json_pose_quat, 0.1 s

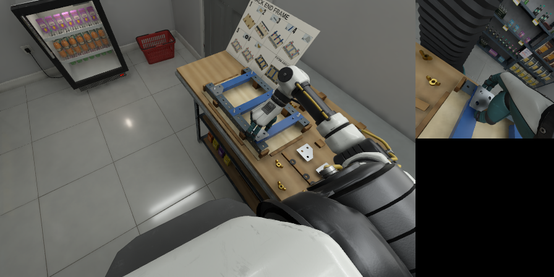R 343 -401 92, -2 3 -100, -9 100 3, 57, tips 15 12 125, 24 84 126, 7 84 125, -10 42 59, -21 41 54. Base. Head -26 57. Camera 54 -36 709, 48 -23 -84, -44 -90 0
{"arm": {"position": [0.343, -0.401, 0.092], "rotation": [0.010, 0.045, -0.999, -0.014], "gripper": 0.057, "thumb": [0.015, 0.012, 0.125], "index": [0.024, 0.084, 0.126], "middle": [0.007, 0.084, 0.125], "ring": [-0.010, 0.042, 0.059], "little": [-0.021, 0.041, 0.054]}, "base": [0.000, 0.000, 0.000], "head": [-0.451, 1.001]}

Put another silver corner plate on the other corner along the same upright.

{"arm": {"position": [0.343, -0.400, 0.092], "gripper": 0.042, "thumb": [0.015, 0.015, 0.125], "index": [0.024, 0.083, 0.126], "middle": [0.007, 0.082, 0.125], "ring": [-0.010, 0.042, 0.058], "little": [-0.021, 0.040, 0.054]}}
